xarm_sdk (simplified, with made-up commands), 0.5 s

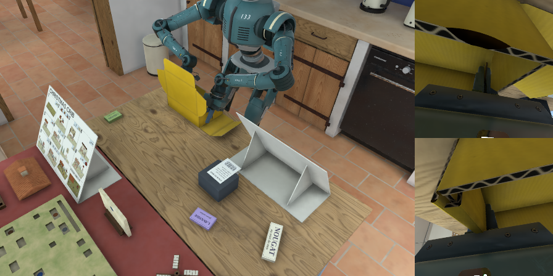R 455 -82 822, 50 1 -87, -2 100 0, 10. L 455 155 822, 51 3 -86, -4 100 0, 2. Base. Camera 1251 1005 1816, -50 -53 -69, -73 68 0
right.set_servo_cartesian([454.6, -82.4, 821.9, -179.9, 29.7, -178.5])
right.set_gripper_position(76)
left.set_servo_cartesian([455.3, 155.5, 821.7, 179.7, 30.5, -177.7])
left.set_gripper_position(18)
base.move(0.0, 0.0, 0.0)

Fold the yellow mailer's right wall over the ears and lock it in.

right.set_servo_cartesian([455.7, -83.8, 805.6, -180.2, 30.1, -177.9])
right.set_gripper_position(62)
left.set_servo_cartesian([457.5, 154.8, 820.1, 179.7, 29.8, -177.7])
left.set_gripper_position(148)
